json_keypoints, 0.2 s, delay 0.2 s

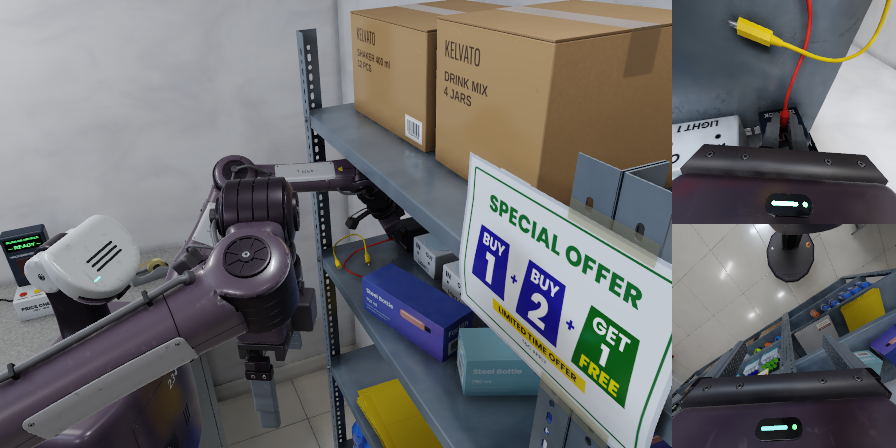R 360 -102 1575, 0 0 -100, 0 100 0, 110. L 463 703 1296, 25 43 -87, -45 85 29, 12. Base. Camera 505 -537 2012, -14 87 -48, 99 13 -6
{"right": {"points": [359.7, -102.1, 1695.1, 359.7, -167.2, 1575.2, 359.7, -37.2, 1575.1]}, "left": {"points": [433.1, 651.3, 1400.1, 455.7, 716.3, 1300.5, 469.8, 689.7, 1291.3]}, "base": [0.0, 0.0, 0.000]}

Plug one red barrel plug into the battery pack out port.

{"right": {"points": [361.0, -102.0, 1694.8, 360.8, -167.1, 1574.9, 360.7, -37.1, 1574.7]}, "left": {"points": [440.8, 654.6, 1399.5, 467.6, 715.6, 1299.2, 476.7, 698.4, 1293.2]}, "base": [-0.1, -0.1, 0.000]}
